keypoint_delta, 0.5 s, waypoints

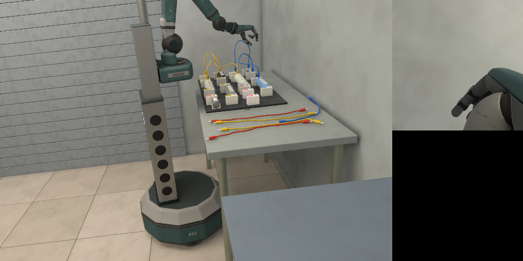R 307 249 1828, 47 87 17, 87 -49 10, 14, tips 15 26 124, 15 67 125, 7 43 74. Base. Camera 1371, -4 39 92, 100 10 0

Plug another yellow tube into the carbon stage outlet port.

R519507348514489526517490486t500500500i500500500m500500500 B500500500
